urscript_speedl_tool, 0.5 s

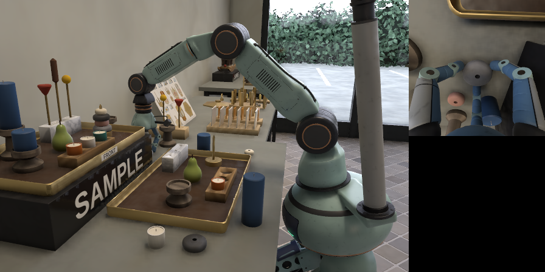R -215 412 1158, 0 100 1, -68 0 -73, 56, tips 0 -36 147, 31 18 147, -32 18 147. Base. Camera 428, 0 29 96, 100 -1 0

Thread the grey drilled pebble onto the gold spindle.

speedl(in_tool([0.000, 0.000, 0.000, 0.00, 0.00, 0.00]), a=5)
rq_move(190)
set_thumb([0.000, 0.024, -0.008])
set_index([-0.028, -0.015, -0.011])
set_middle([0.027, -0.017, -0.009])
set_base([0.000, 0.000, 0.000])
